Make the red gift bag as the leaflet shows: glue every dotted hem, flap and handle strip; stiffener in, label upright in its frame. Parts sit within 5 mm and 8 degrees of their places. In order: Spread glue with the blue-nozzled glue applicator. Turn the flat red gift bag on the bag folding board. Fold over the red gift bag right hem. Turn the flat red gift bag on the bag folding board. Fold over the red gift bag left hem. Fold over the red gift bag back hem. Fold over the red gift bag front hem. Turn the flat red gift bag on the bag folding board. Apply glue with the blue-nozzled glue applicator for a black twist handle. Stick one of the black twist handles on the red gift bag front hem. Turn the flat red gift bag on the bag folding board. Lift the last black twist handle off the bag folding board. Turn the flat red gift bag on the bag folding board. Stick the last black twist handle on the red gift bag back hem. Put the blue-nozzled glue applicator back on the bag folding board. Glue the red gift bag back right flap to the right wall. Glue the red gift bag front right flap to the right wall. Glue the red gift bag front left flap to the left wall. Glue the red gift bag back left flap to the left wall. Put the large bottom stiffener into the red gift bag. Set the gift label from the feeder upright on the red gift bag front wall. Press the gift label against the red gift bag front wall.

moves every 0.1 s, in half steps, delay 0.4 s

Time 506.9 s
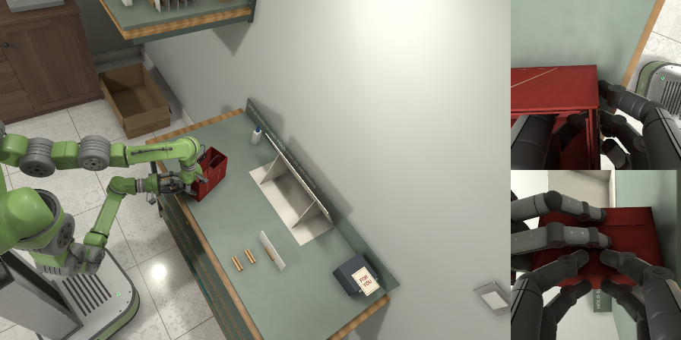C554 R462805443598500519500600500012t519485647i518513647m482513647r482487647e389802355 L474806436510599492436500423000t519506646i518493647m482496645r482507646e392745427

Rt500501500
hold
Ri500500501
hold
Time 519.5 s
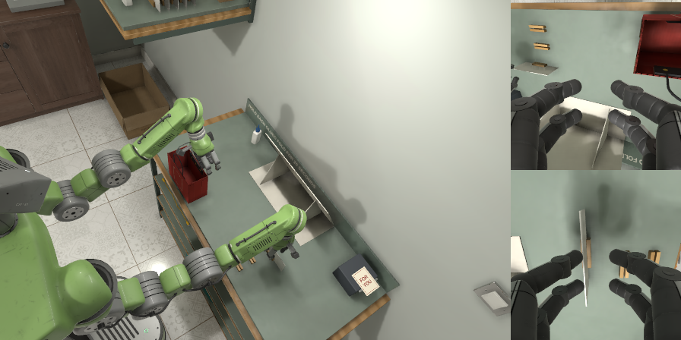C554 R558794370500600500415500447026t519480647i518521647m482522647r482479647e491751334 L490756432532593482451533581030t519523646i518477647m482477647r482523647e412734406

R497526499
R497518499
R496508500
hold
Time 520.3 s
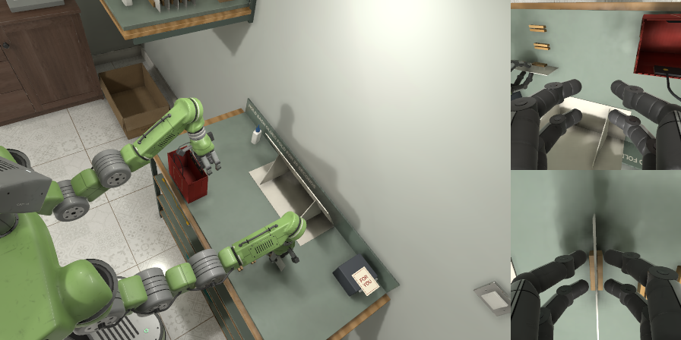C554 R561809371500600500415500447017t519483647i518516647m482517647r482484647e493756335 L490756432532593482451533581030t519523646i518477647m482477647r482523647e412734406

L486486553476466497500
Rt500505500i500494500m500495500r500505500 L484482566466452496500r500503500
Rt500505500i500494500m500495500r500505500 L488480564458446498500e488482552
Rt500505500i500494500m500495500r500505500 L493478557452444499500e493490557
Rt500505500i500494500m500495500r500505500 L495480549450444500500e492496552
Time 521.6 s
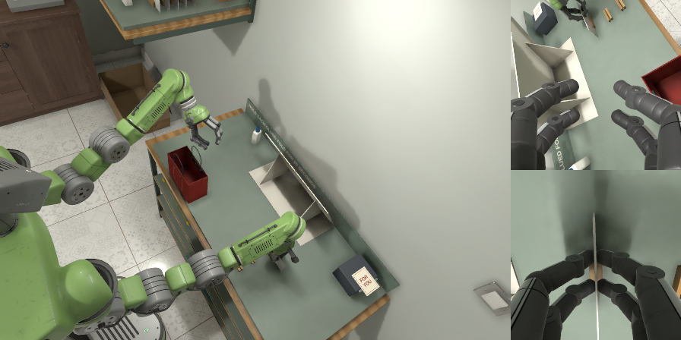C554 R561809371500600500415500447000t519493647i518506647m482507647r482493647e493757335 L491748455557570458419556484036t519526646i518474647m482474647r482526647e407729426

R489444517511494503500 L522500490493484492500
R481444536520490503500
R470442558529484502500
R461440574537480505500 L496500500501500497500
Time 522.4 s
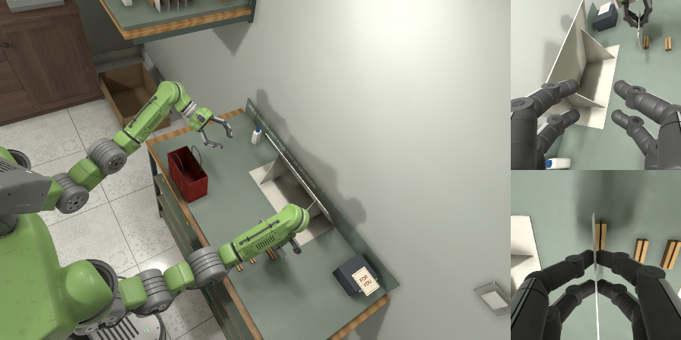C554 R558792379499599513419507442000t519493646i518506646m482507646r482494646e493750335 L501745456579550466441552439036t519526646i518474647m482474647r482526647e404741422

R455452591537484498500
R455452591536486498500
R455452591531488499500
R457452588528490496500
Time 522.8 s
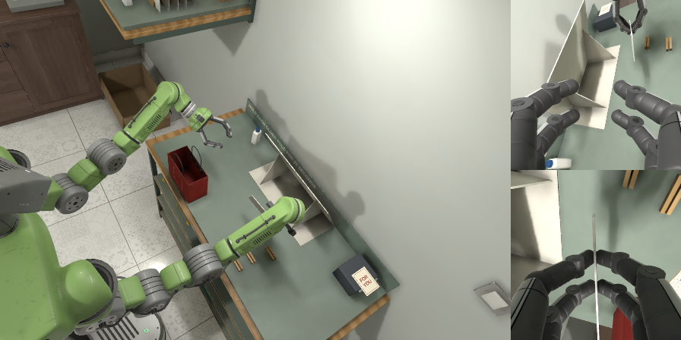C554 R549781399493591540428523434000t519493646i518506646m482507646r482494646e490750337 L501745456580550466441553439036t519526646i518474647m482474647r482526647e403741422

R461454579523492496500
R465458570519494497500
R470464558514496497500
R475472546511498499500
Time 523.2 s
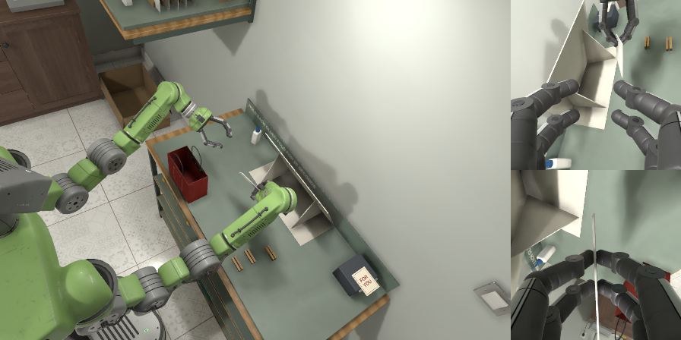C554 R540770420489579560436541435000t519493646i518506646m482507646r482494646e488751341 L501745456580550466441553439036t519526646i518474647m482474647r482526647e403741422

R486482524
R494494506
hold
hold
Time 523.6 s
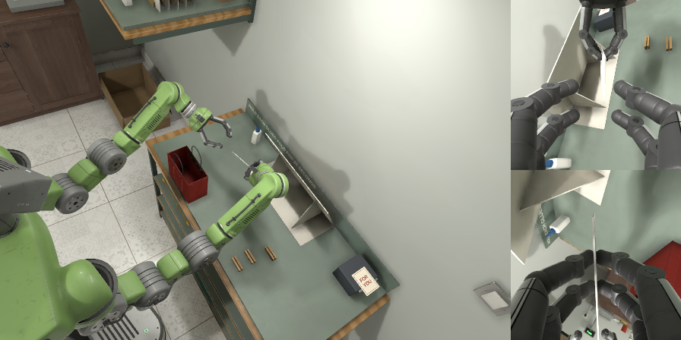C554 R532762436488571570440551438000t519493646i518506646m482507646r482494646e485749347 L501745456580550466441553439036t519526646i518474647m482474647r482526647e403741422

hold
hold
hold
R500500496
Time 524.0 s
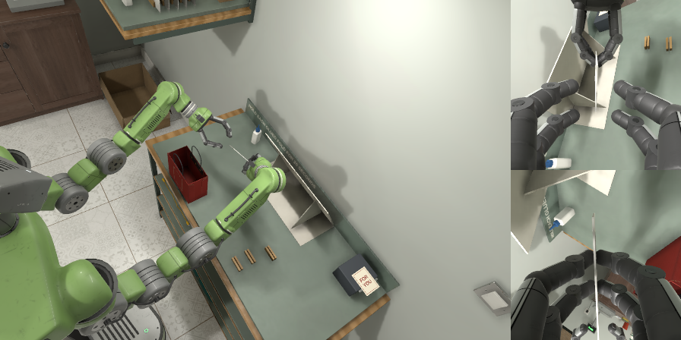C554 R531759439488569571441553439000t519493646i518506646m482507646r482494646e485748349 L501745456580550466441553439036t519526646i518474647m482474647r482526647e403741422

hold
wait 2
L509510495t500496500i500505500m500505500r500494500
L519520494
L526524490500502500500t500496500i500505500m500505500r500494500
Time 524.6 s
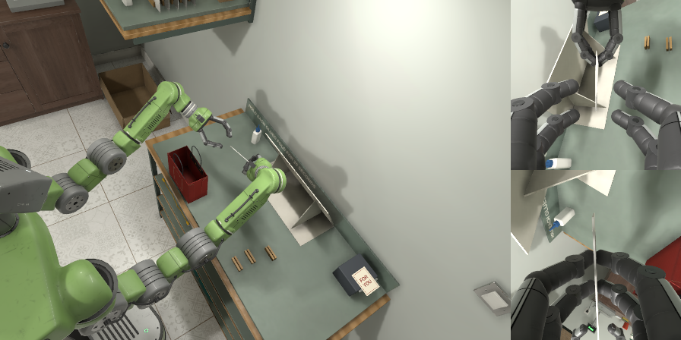C554 R531760439488569571441553439000t519493646i518506646m482507646r482494646e485749348 L501745456580550466441553439036t519526646i518474647m482474647r482526647e403741422

L529520486t500496501i500505500m500505500r500494500
R499498498500498500500 L524516486t500496501i500505500m500505500r500494500
L515508490t500495500i500505500m500505500r500494500
Rt500511494i500485492 L507504492t500494500i500506500m500505500r500494500
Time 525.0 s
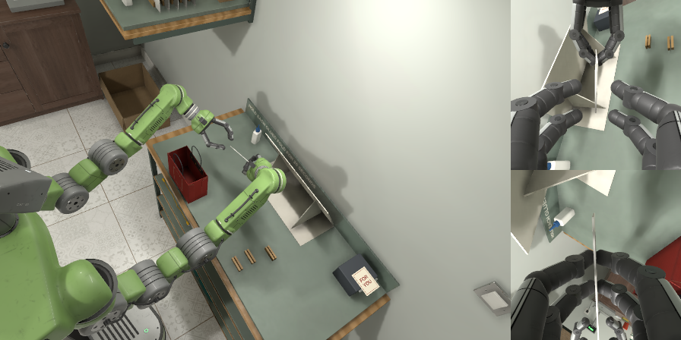C554 R531760439488569571441553439000t519493646i518506646m482507646r482494646e485749348 L504748456580550466441553439028t519522646i518478647m482478647r482521647e405742422

L502502495t500494500i500505500m500505500r500494500
L501500497t500494500i500506500m500505500r500494500
R496498497 Lt500494500i500506500m500505500r500494500
Lt500494500i500506500m500505500r500494500
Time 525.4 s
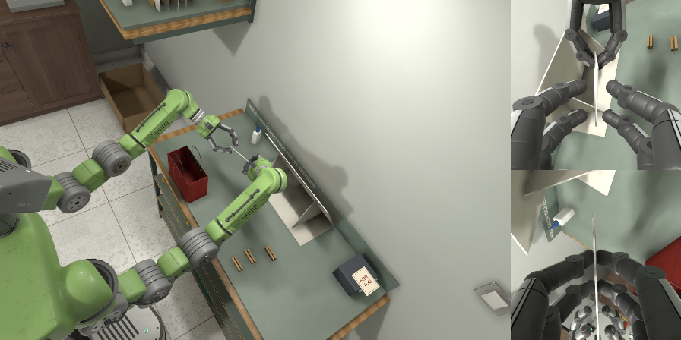C554 R531760439487569571441552438000t519493646i518506646m482507646r482494646e485748349 L509751453579550465440553439017t519517647i518484647m482484647r482515647e407743422

Lt500494500i500506500m500505500
Lm500506500
Lt500496498i500506497m500505498r500493497
Lt500491495i500513493m500512494r500485493
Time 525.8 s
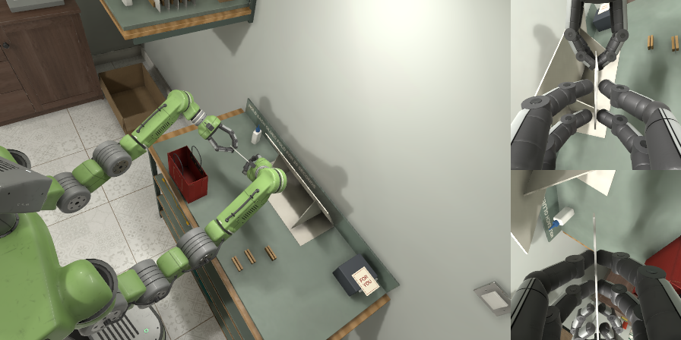C554 R531760439487569571441553439000t519494646i518506646m482506646r482494646e485748349 L509752453580550465441553439003t519509647i518490647m482489647r482508647e408743421

Lt500486492i500520489m500518490r500479488
Rt500508496i500488494m500490495r500511495 Li500520489m500519489r500479488
Rt500503499i500496499m500496499r500504499
Rt500499500i500501500m500501500r500499500 Lr500480489
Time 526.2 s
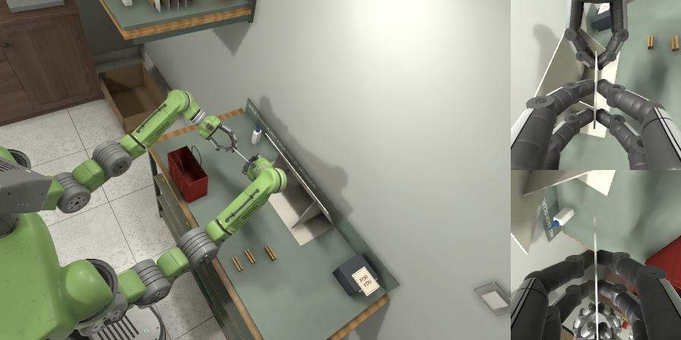C554 R531759439487569571441553439000t519494646i518506646m482506646r482494646e485748348 L509752453580550465441553439000t519507647i518492647m482492647r482506648e408743421

Rt500499500i500501500m500501500r500499500 Lm500519490
Rt500498499i500501499m500502499r500498499
Rt500498500i500502500m500502500r500498500
Rt500494500i500506500m500506500r500494500
Rt500489500i500511500m500511500r500489500
Rt500488500i500512500m500512500r500488500
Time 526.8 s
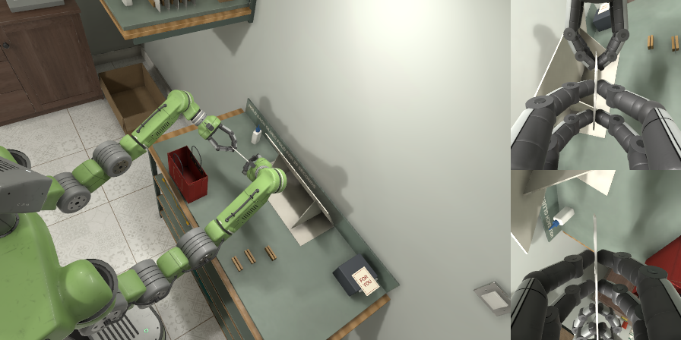C554 R531759439487569571441553439001t519492646i518509647m482509646r482492646e485748349 L509752453580550465441553439000t519506646i518493647m482492646r482505647e408743421

hold
hold
Ri500502500
Rr500499500
Rt500500501
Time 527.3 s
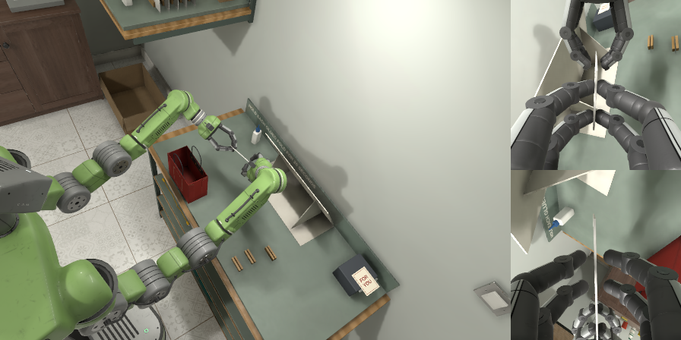C554 R531760439487569571441553438021t519481646i518518646m482518646r482482646e485748348 L509752453580550465441553439000t519506646i518493647m482492646r482505647e408743421

hold
R499494494
R500488488
R501482481 L496498497
R502476474
R504468466
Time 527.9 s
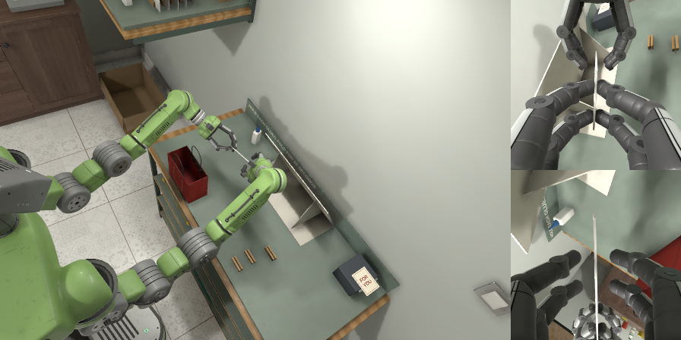C554 R531759439487569571441553438029t519477647i518523647m482522646r482477646e485748348 L509752453580550465441553439000t519506646i518493647m482492646r482505647e408743421

R505466463
R502476474
hold
R497498499
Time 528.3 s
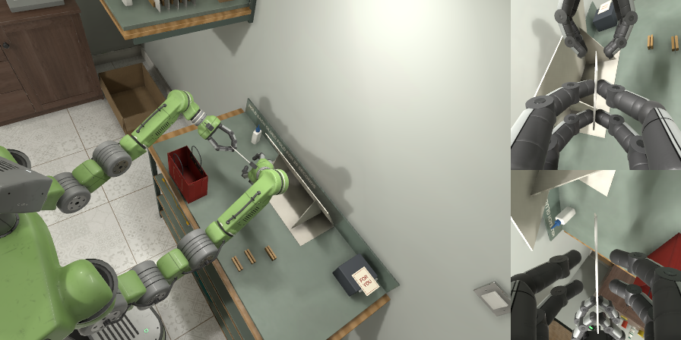C554 R532755435487569571441553439029t519477647i518523647m482522646r482477646e486747347 L509752453580550465441553439000t519506646i518493647m482492646r482505647e408743421

hold
hold
hold
B500498502
